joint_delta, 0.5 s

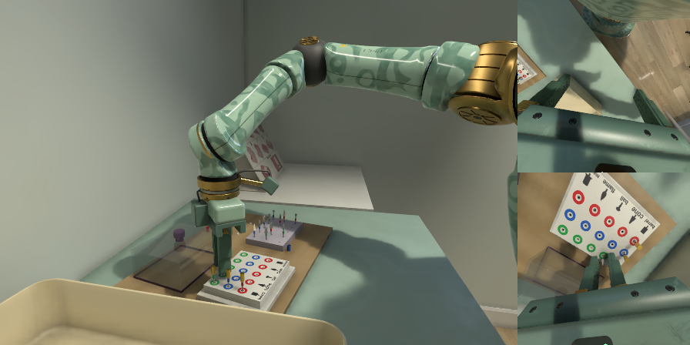R joints -51 117 38 102 118 -73 51, 475 -404 60, 0 0 -100, 0 100 0, 17. L joints 134 13 -81 119 -89 107 -106, 285 1 319, 0 0 -100, 0 100 0, 110. Torso joints 252. Base. Camera 611 65 335, -39 -89 -24, -92 40 0

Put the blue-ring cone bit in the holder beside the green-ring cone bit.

R581448479527529426500500 L500498500499500500500500 B500500500
